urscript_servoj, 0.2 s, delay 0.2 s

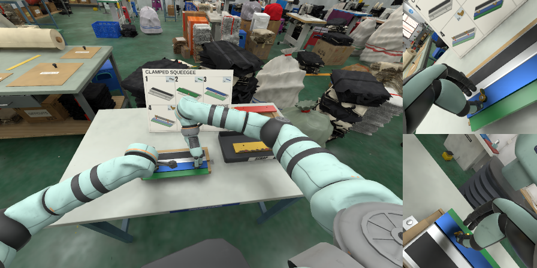R joints 69 37 -61 80 156 -137 -66, 434 -130 73, -1 1 -100, -100 8 1, 19, tips 13 23 104, 17 55 105, 3 55 105. L joints 59 29 -59 112 64 -119 117, 465 25 73, -1 0 -100, -100 1 1, 19, tips 13 -23 104, 18 -55 105, 4 -55 105. Torso joints 239. Base. Camera 142 -28 564, 63 -25 -73, -32 -95 4
servoj([1.2116, 0.6503, -1.0599, 1.4004, 2.7163, -2.3980, -1.1441]) # right
rq_move(194) # right
set_thumb([0.013, 0.023, 0.104]) # right
set_index([0.017, 0.055, 0.105]) # right
set_middle([0.003, 0.055, 0.105]) # right
servoj([1.0219, 0.5064, -1.0325, 1.9587, 1.1153, -2.0800, 2.0444]) # left
rq_move(194) # left
set_thumb([0.013, -0.023, 0.104]) # left
set_index([0.018, -0.055, 0.105]) # left
set_middle([0.004, -0.055, 0.105]) # left
set_torso([0.239])
set_base([0.000, 0.000, 0.0000])

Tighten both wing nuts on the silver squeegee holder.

servoj([1.1960, 0.6346, -1.0747, 1.3755, 2.6672, -2.3692, -1.1865]) # right
set_thumb([0.013, 0.024, 0.104]) # right
servoj([1.0008, 0.5005, -1.0584, 1.9365, 1.0584, -2.0392, 2.0300]) # left
set_base([0.000, 0.000, 0.0002])
